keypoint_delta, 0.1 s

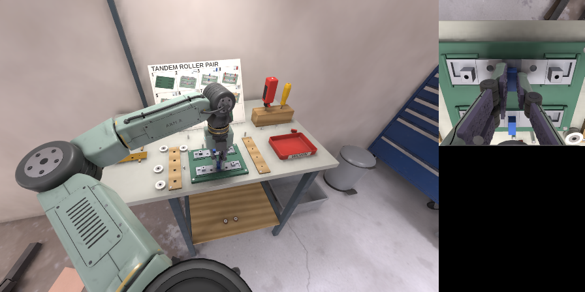R -4 445 398, -1 100 0, -98 -1 -21, 11. Base. Head -18 43. Camera 487, 0 68 74, 100 0 0

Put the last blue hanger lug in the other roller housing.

R500501500510501502490500498
